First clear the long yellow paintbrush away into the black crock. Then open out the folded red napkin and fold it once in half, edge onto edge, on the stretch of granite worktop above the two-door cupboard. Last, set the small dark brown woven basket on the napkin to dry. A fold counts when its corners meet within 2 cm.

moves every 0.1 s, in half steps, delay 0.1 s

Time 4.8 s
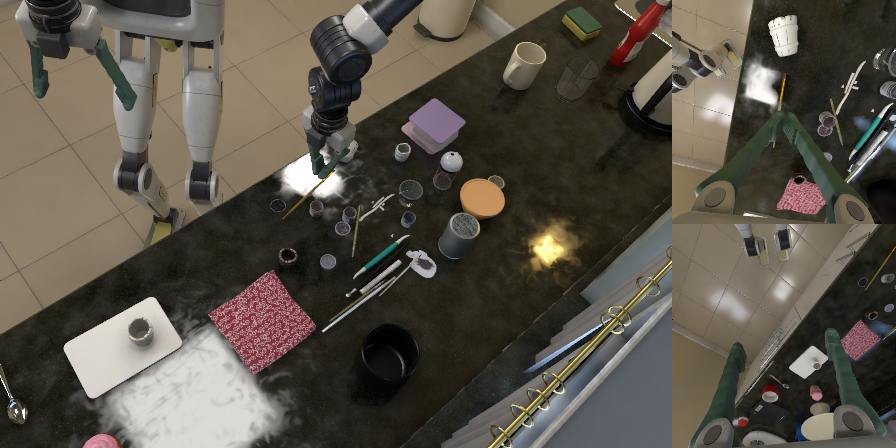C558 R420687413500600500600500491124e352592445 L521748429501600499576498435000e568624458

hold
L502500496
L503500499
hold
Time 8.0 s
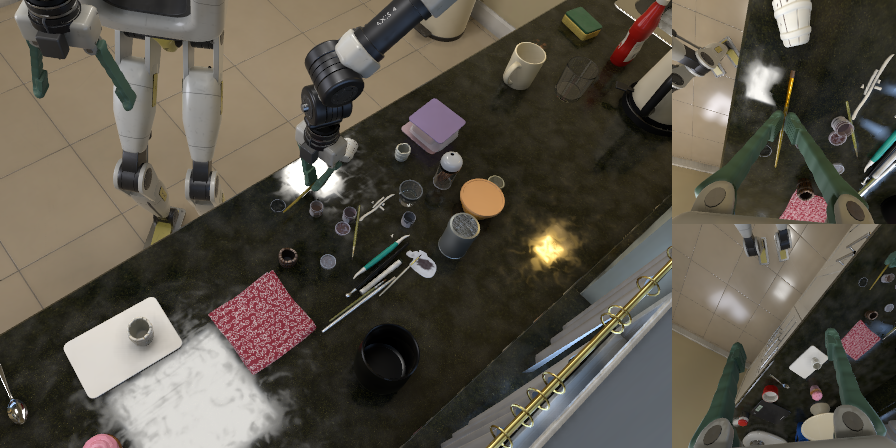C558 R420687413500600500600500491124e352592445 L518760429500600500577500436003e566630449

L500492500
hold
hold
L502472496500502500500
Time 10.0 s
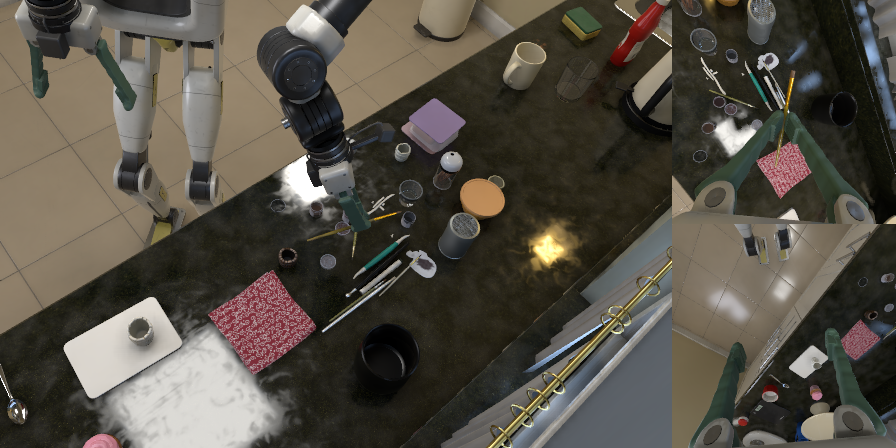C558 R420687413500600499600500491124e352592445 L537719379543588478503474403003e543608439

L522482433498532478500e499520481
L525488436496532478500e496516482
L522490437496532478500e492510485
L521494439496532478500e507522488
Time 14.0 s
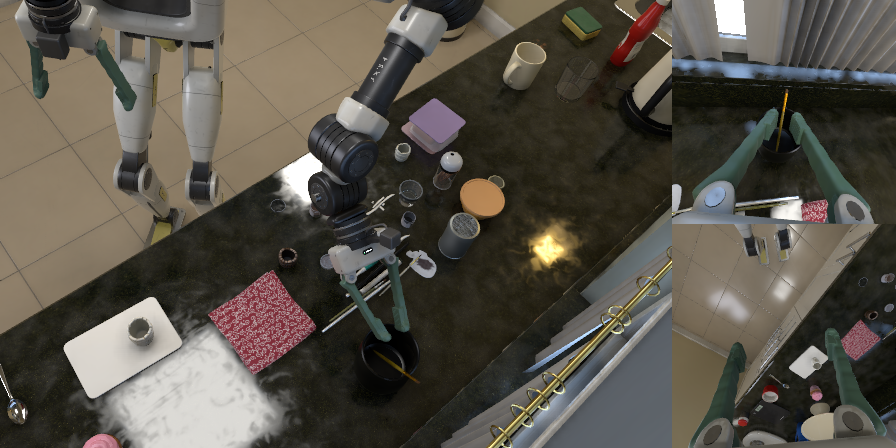C558 R420687413500600500600500491124e352592445 L550728333542553426413500450020e554633432

L461500547515508506513
L444498568521512507500
L434502578525514509513
L430508585527516510500
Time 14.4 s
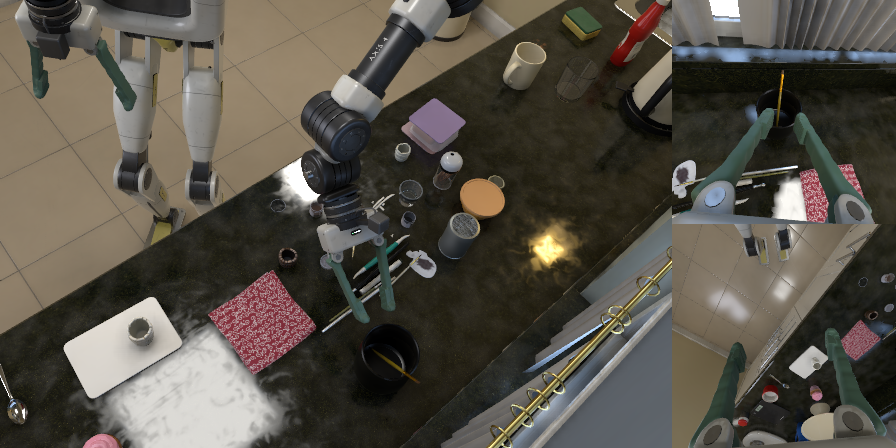C558 R420687413500600500600500491124e352592445 L541728344535563430410502457036e555629436

L429516587527516510506
L429522587527516510500
L429528587527516510505
L428532584525514509500
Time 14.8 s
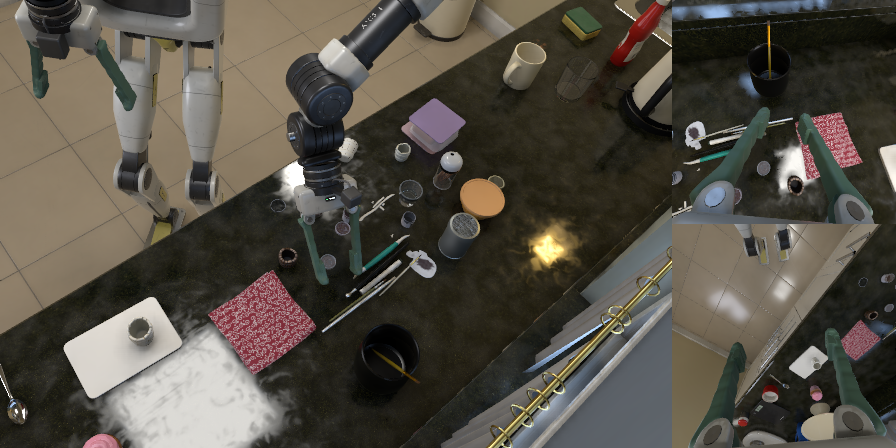C558 R420687413500600500600500491124e352592445 L526731362522577440405502468048e557624440

L431536583525514509505
L432538582523514508500
L437538577521512507500e487504482
L449532561517510507500e491508484
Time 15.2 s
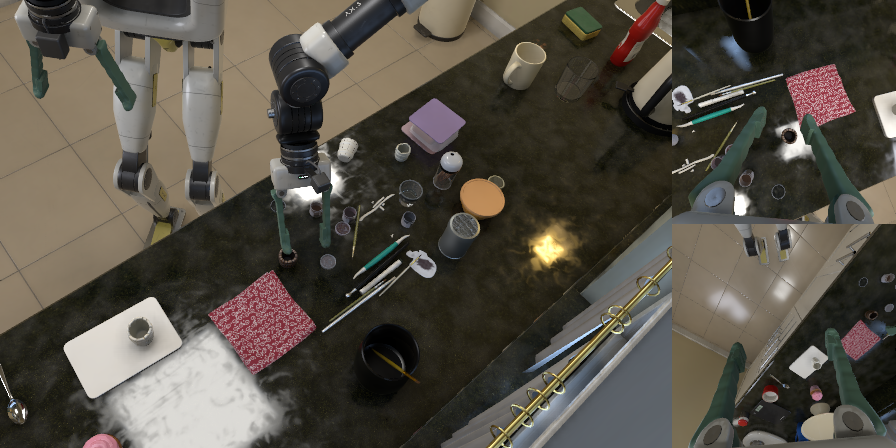C558 R420687413500600500600500491124e352592445 L511739380512587451402502478056e554622439

L466522543513506505500
L482512522507504504500
L491506509504502502503
hold
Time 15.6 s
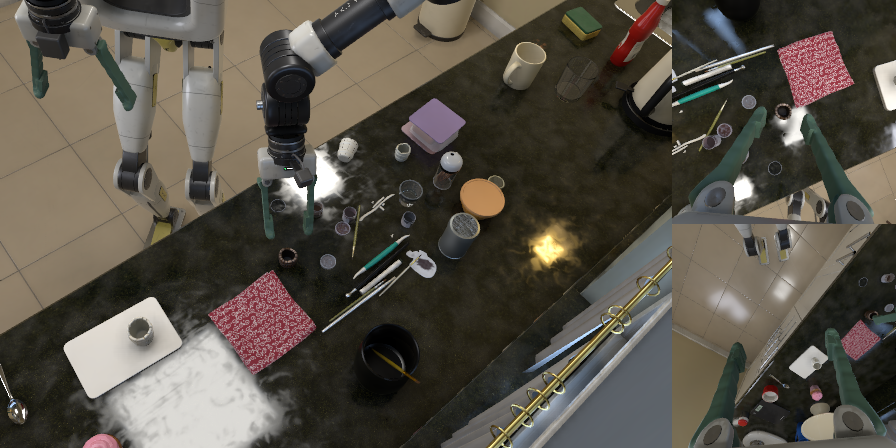C558 R420687413500600500600500491124e352592445 L505743388508590458402500482056e552623436

L500500500
hold
hold
hold
hold
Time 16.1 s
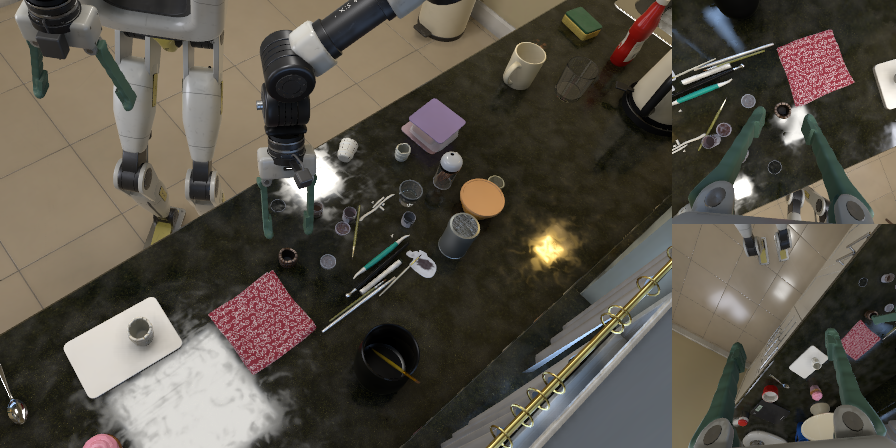C558 R420687413500600499600500491124e352592445 L504743388508591458402500483059e552623436

L500522496
L501544489
L503558486
L503558486
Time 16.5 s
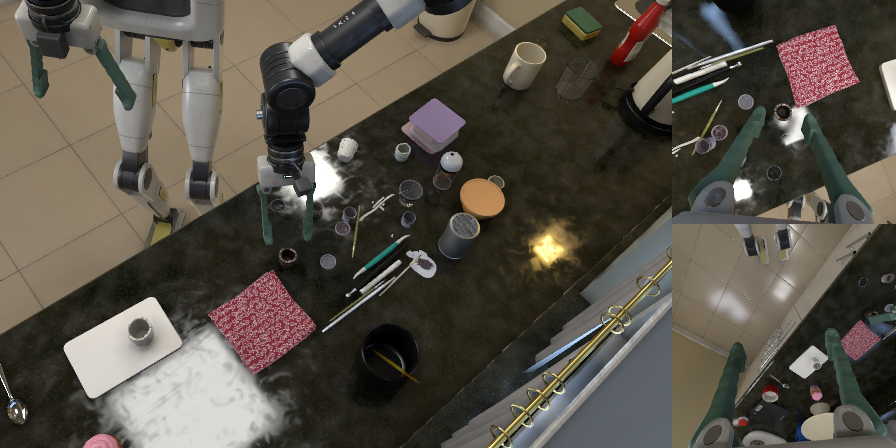C558 R420687413500600499600500491124e352592445 L504749387508591458402500483059e551626433

L502554488
L502544488
L501536489
L503530490
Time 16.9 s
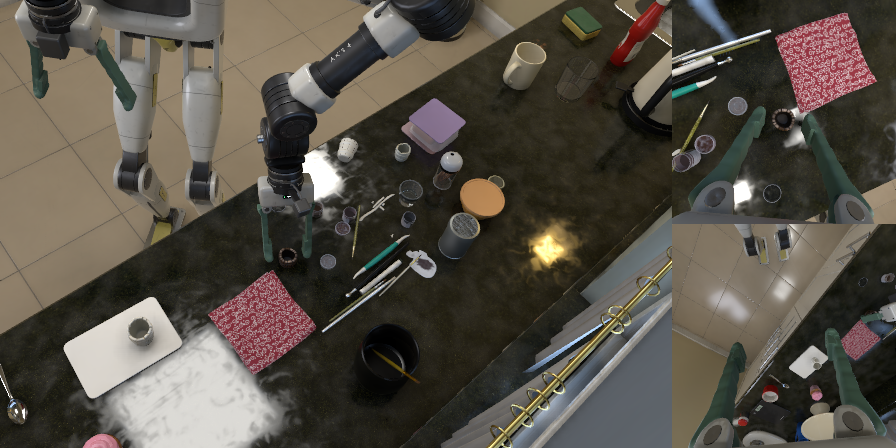C558 R420687413500600499600500491124e352592445 L505760384508591458402500482059e550634428

L503518495
hold
hold
L499498502500500500473
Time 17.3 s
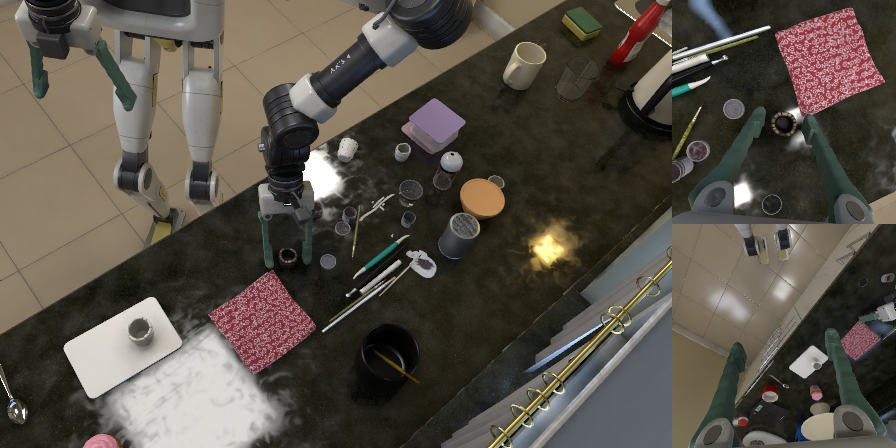C558 R420687413500600499600500491124e352592445 L505763383508591458402500483059e549637427

hold
hold
hold
hold
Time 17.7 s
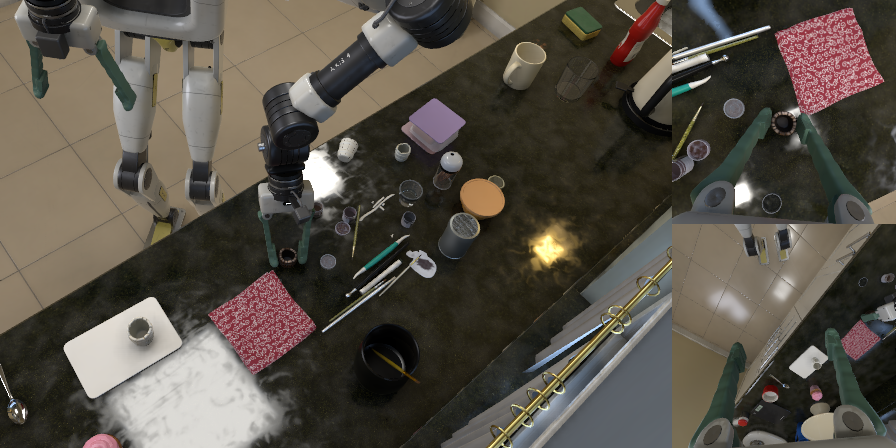C558 R420687413500600500600500491124e352592445 L505763383508591458402500483035e549637427

hold
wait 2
L500474496
L500450487
L503440461
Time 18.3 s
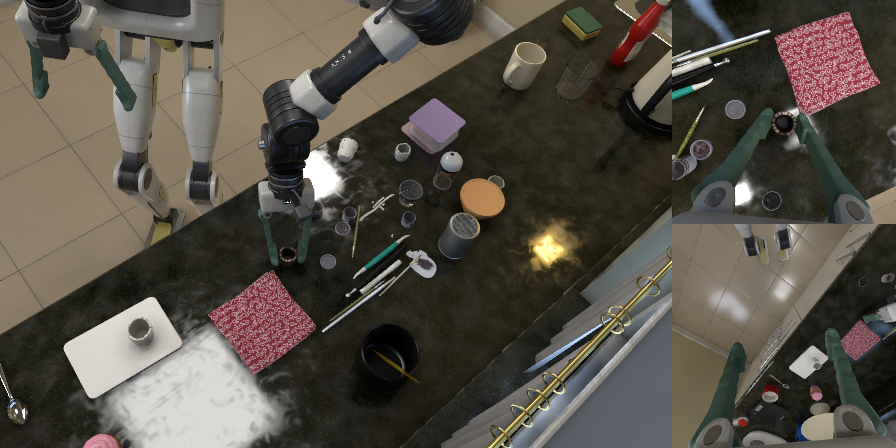C558 R420687413500600500600500491124e352592445 L505759382507590458402500483035e550636427

L506448433
L506468411
L509488398e481506481
L510498392e487526477
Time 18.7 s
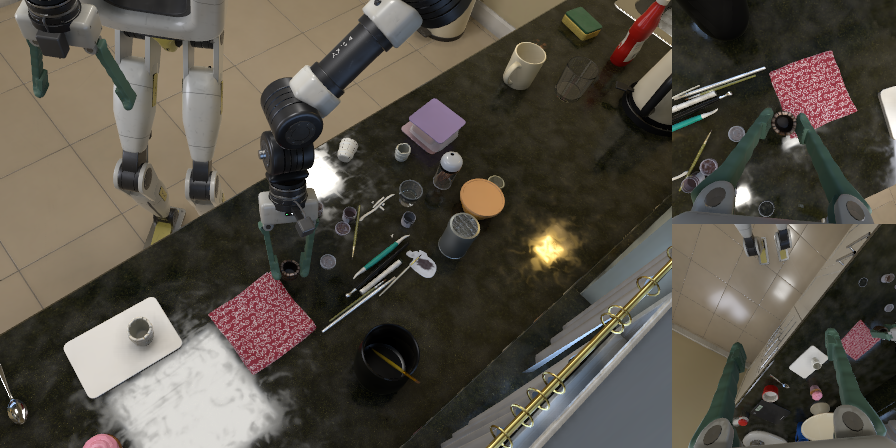C558 R420687413500600499600500491124e352592445 L506750367508591459402500483035e548629429

L509500394e487540473
L509500396e489546474
L509498396e476538469
L509500396
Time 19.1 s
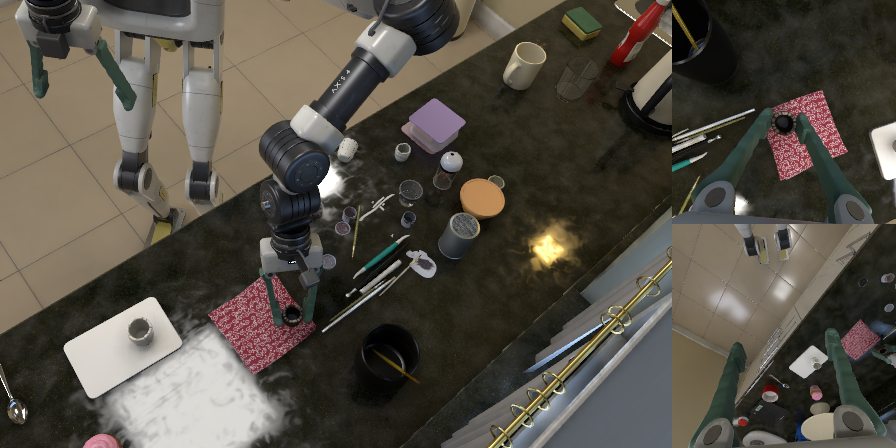C558 R420687413500600499600500491124e352592445 L509750344508591459402500482035e544636423

L508502395
Re498500499 L508508400e454544462
L507520413e458554464
L507542447e470550475
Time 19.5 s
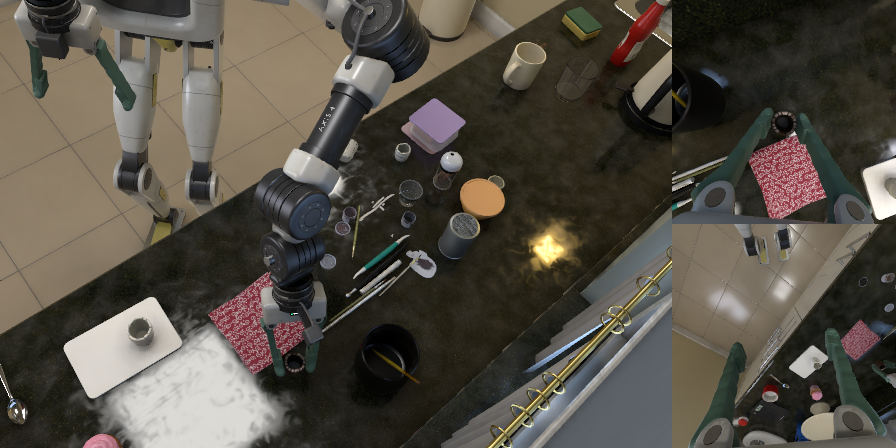C558 R420687413500600499600500491124e352592445 L510751323507591459402500483035e534643414

L504556480e483544484
L502548496e498536495
L500534500e501526498
L501518503
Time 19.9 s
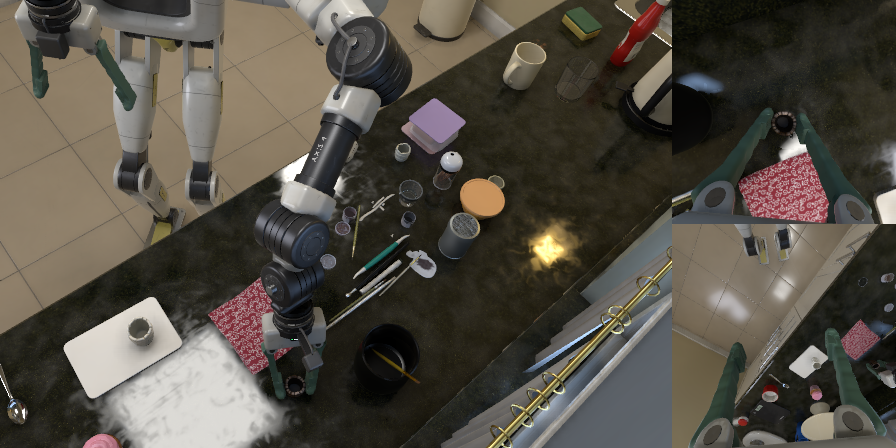C558 R420687413500600499600500491124e352592445 L511761318508591458402500483035e530653410

L500504500
hold
hold
L499500502500500500511
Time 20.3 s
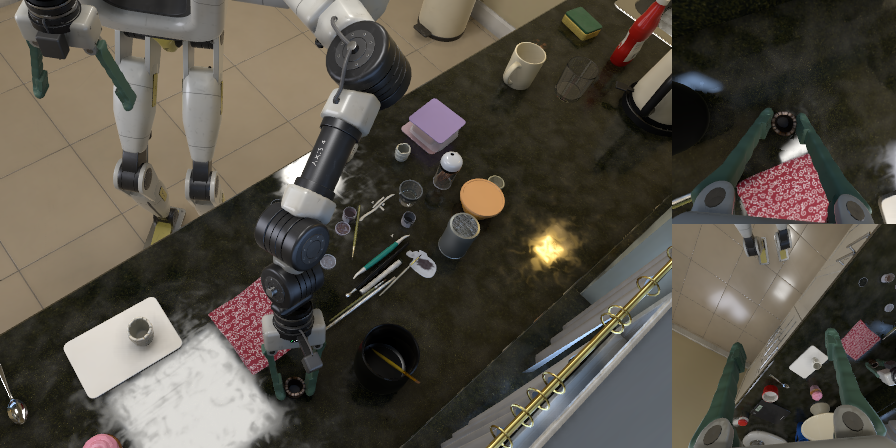C558 R420687413500600499600500491124e352592445 L511763318508590458402500483035e530655410

L499498502500500500525
L500496500
L499492502
L498472508
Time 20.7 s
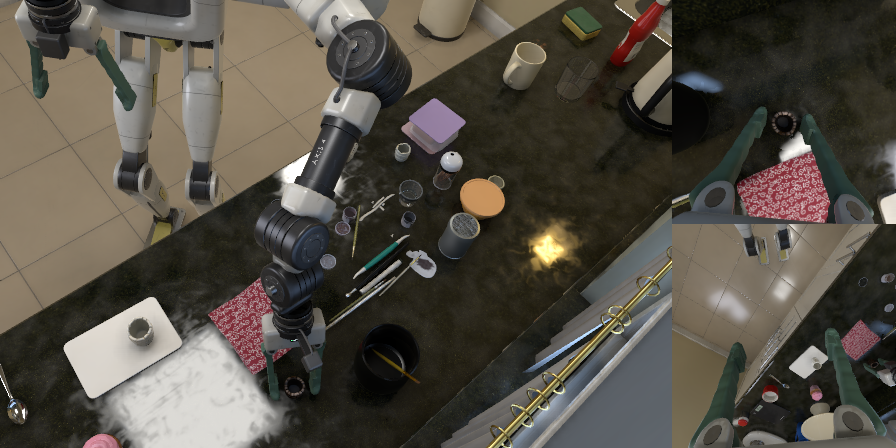C558 R420687413500600500600500491124e352592445 L511762318508590458402500483060e530654410

L498450517502502501500
L492436528504510500500
L488442536508518497506
L483464536512526495500
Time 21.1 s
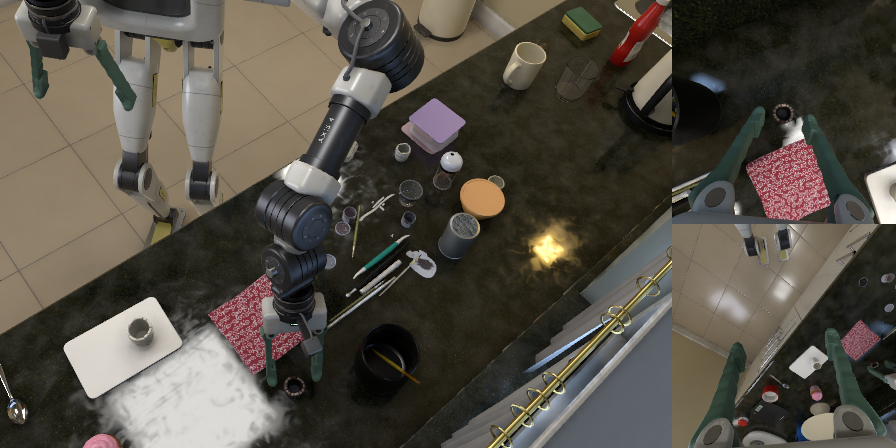C558 R420687413500600500600500491124e352592445 L509751323506591459401501488060e533647413

L481488535514532494510
L480498533516534495500e500490500
L482500534516534495504
L482500534516534495500
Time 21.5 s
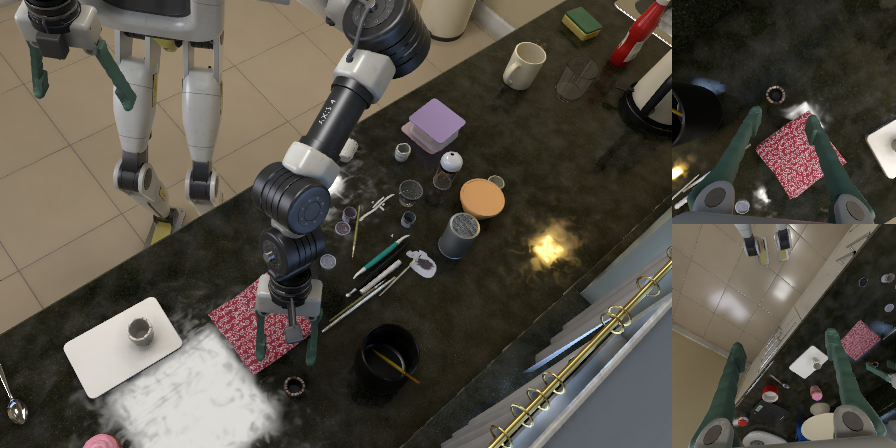C558 R420687413500600500600500491124e352592445 L506748330501595468401505511073e534641415

L480498533514534496503
L482498534514534496500
L480498533514534494504e489494494
L480500533516534495500e489504492
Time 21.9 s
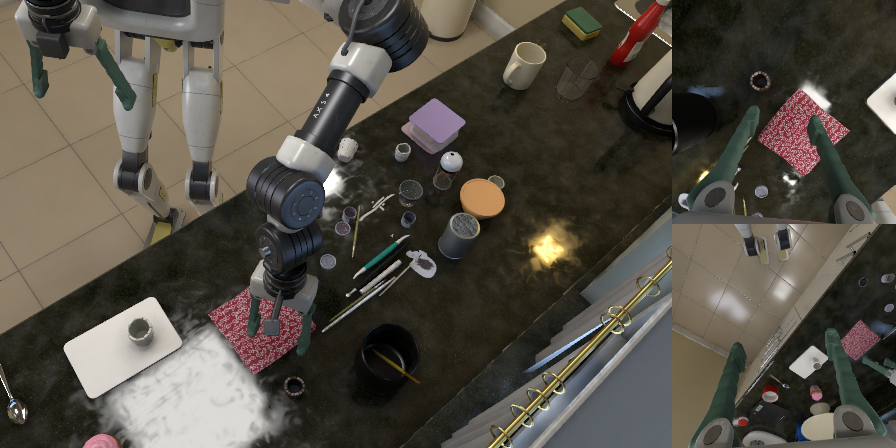C558 R420687413500600499600500491124e352592445 L502748337498598478407506537080e533639415

L482502534516534495504e491508491
L484502535514532494500e491508491
L482498534514532494503e489514490
L482496534514532496500e494522490
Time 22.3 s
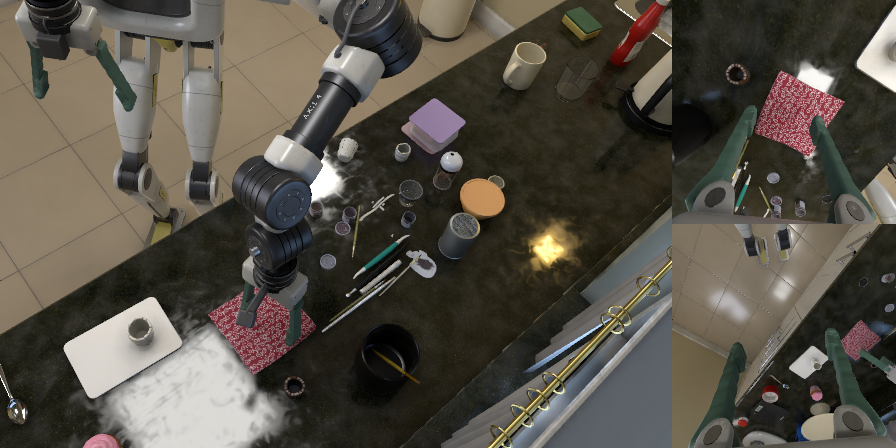C558 R420687413500600500600500491124e352592445 L498748345498599489419505559087e531640413

L483500532514532496500e494530490
L486498522511526497500e493532487
L492508523511518497500e493534487
L496494507505508498500e494512494
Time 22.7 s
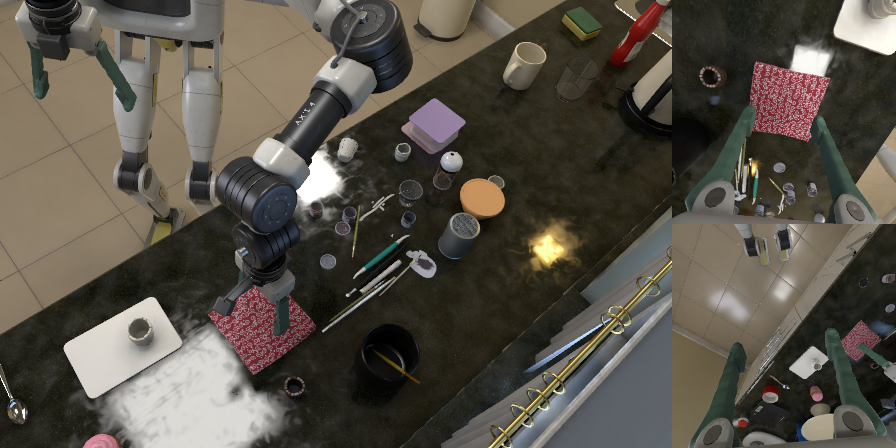C558 R420687413500600500600500491124e352592445 L494748351499600498434501575088e529646411

L498500504503502499503
L499502502500500500503
L500500500500500500503
hold
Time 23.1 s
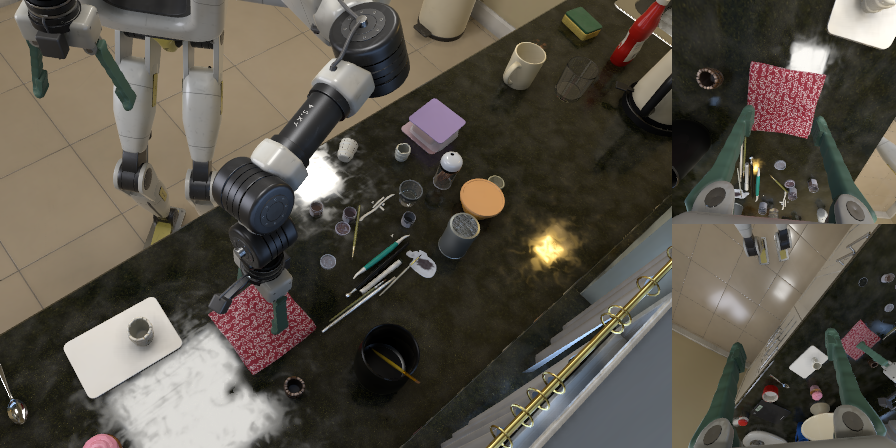C558 R420687413500600499600500491124e352592445 L494747352500600500436500577091e529647411

hold
hold
hold
L500502504500476500496
L501504507500448500491e503494499
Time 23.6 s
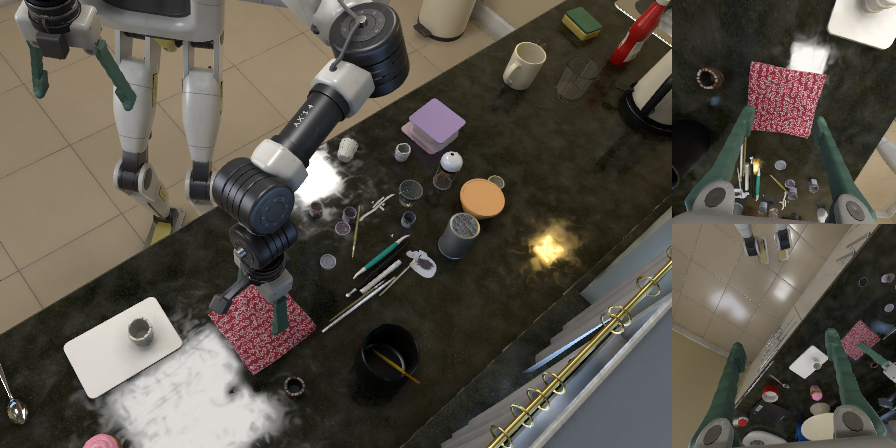C558 R420687413500600500600500491124e352592445 L494747351500600500436500576091e529647411

L503506508500424500500
L502504510500410500495
L502506513500404500500
L502506513500402500494e518522505
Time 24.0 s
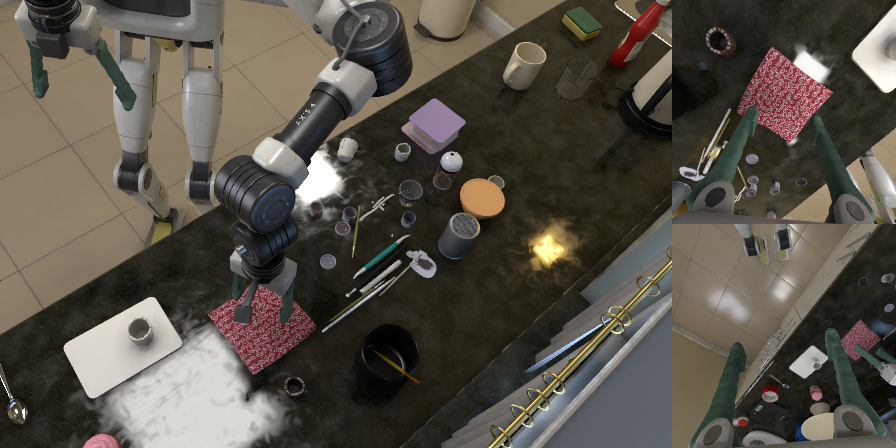C558 R420687413500600500600500491124e352592445 L494748353500600500406500535077e530648411

L501506512500402500500e514522503
L502506510500404500495e512524502
L502504510500406500500
L502506513500406500495
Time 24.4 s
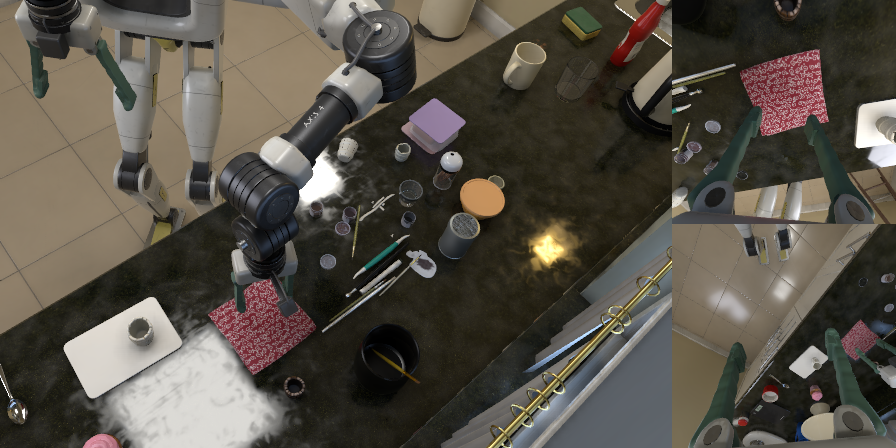C558 R420687413500600499600500491124e352592445 L495749356500600500407500464066e534652412

L502506510500410500500e507500504
L502506510502414501500
L502504510500416500495
L502506510500418500500e507498504
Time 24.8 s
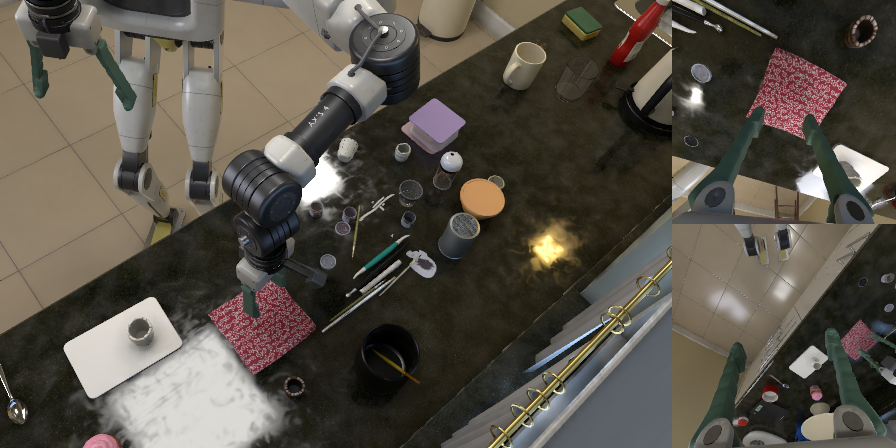C558 R420687413500600499600500491124e352592445 L495751358500600500449500414061e536654413

L500504509500418500494
L502504510500418500500
L502504510500418500495
L503506511502414501500e505498503
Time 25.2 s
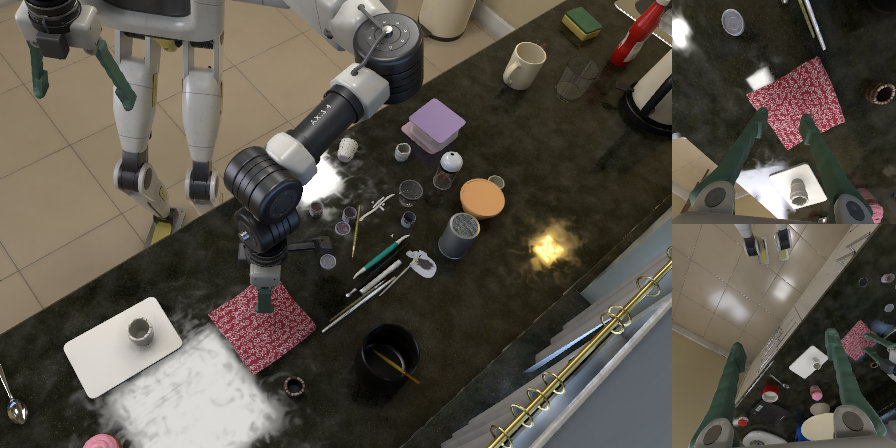C558 R420687413500600500600500491124e352592445 L495752360500600499508499400051e538654414

L501506512502408501500e505500503
L501504512500408500495e507500504
L502504510500414500500e505496503
L502504510500416500495e505500503
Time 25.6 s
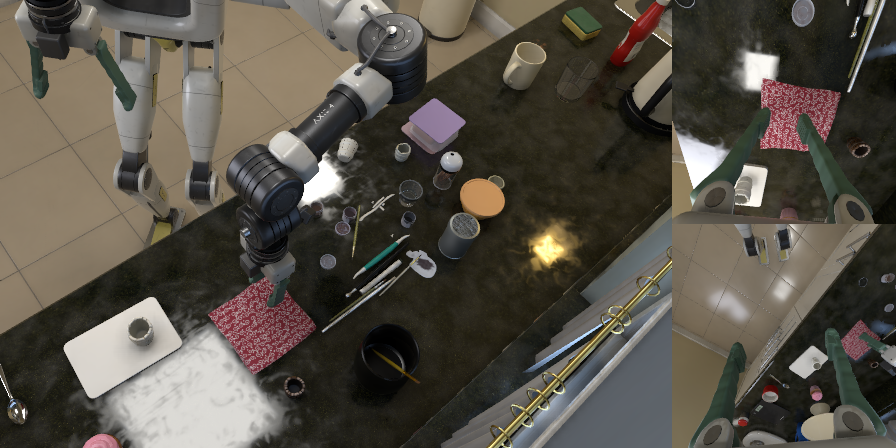C558 R420687413500600500600500491124e352592445 L496753362500600500568500426041e539654415

L502506510500416500500
L502506510500414500494e508498506
L503506511500412500500
L502504510500408500496
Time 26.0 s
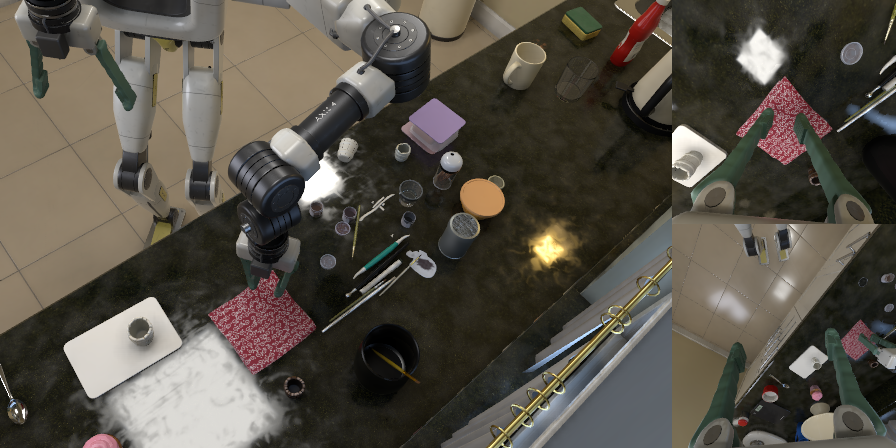C558 R420687413500600500600500491124e352592445 L496754365500600500598500480030e540654416

L502506510500424500500
L500510504500450500500e503498504
L500514504502464501500e500502500
L500512504500468500500e505514503
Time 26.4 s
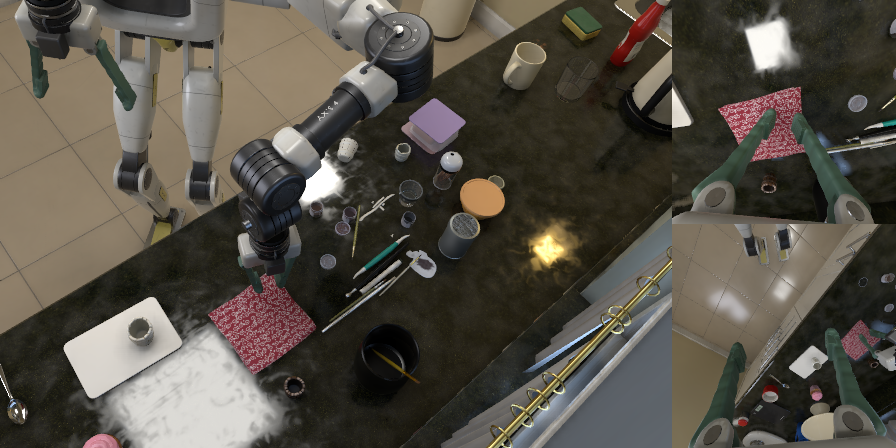C558 R420687413500600499600500491124e352592445 L496756366500600500594500534026e542655417

L500514504500470500500e508540502
L501524503499480502500e508544502
L504544502500492500500
L501540498
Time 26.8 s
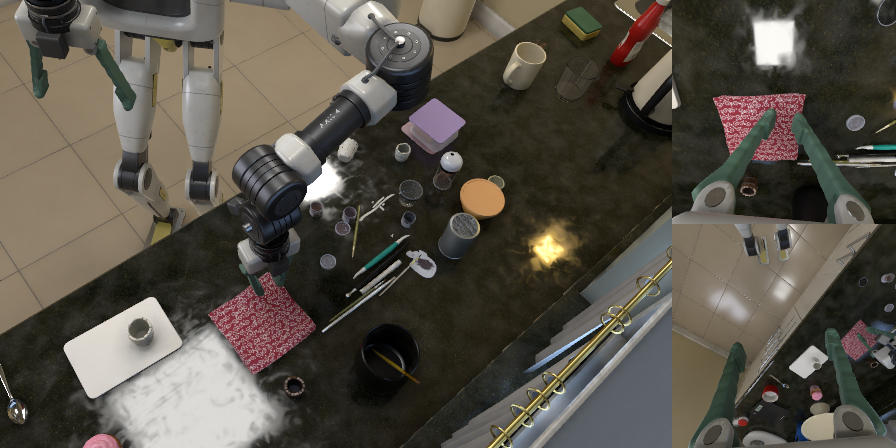C558 R420687413500600499600500491124e352592445 L496759367500600500585500553026e543661417

L498530499
L498516499
hold
hold
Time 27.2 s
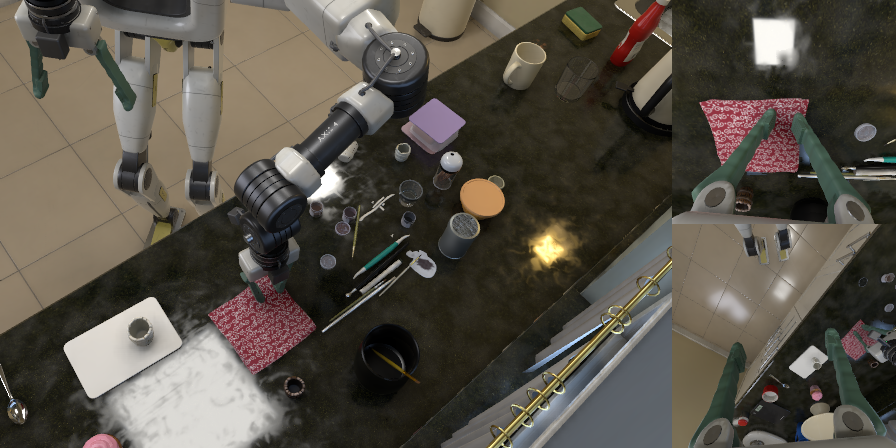C558 R420687413500600499600500491124e352592445 L496766367500600500585500553026e542664416

hold
hold
L498504499500500500495
L496504498500500500490
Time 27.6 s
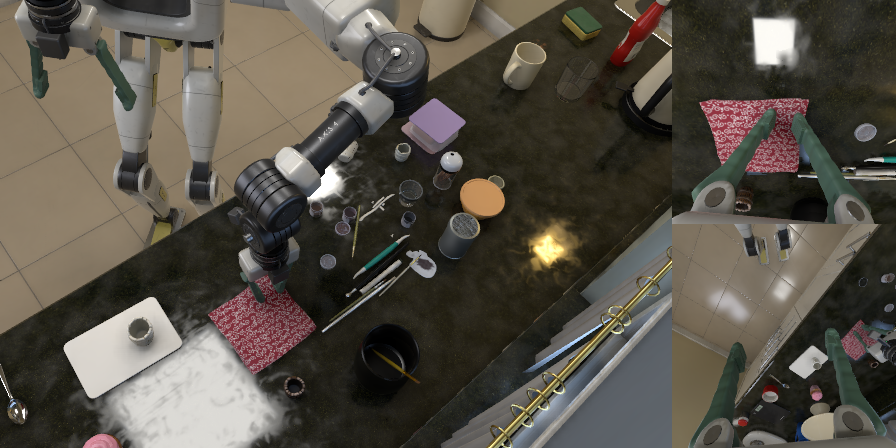C558 R420687413500600500600500491124e352592445 L496766367500600500585500553026e542664416

L495504497
L495502497500500500494
L495504497
L495504497500500500497
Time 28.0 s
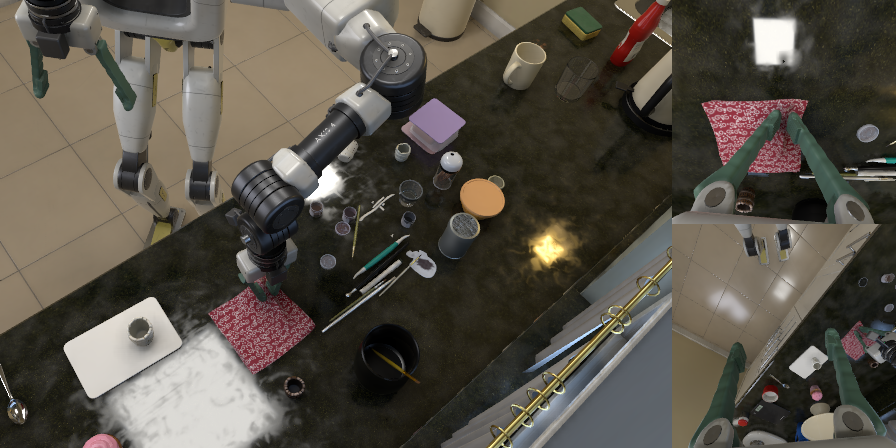C558 R420687413500600500600500491124e352592445 L495766366500600500585500553010e541664416

L495502497
L495502497500500500495
L496504495
L496504495
